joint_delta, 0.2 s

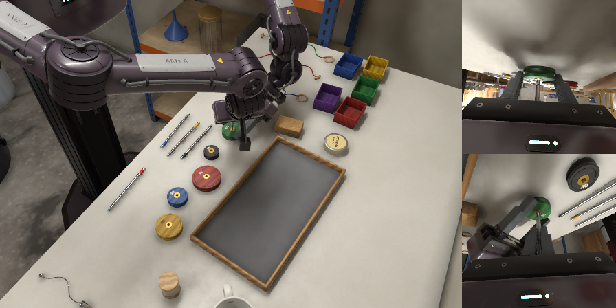R joints 77 -2 -100 57 -69 29 12, 427 127 867, -44 38 -82, -66 -75 0, 6. L joints 73 48 -111 83 -39 44 20, 422 132 819, -28 -75 -60, 94 -34 0, 54. Torso joints 755. Camera 846 -446 1571, -38 52 -77, 81 59 0

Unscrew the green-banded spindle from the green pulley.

R556376346364490680367494 L499500500499501499500490
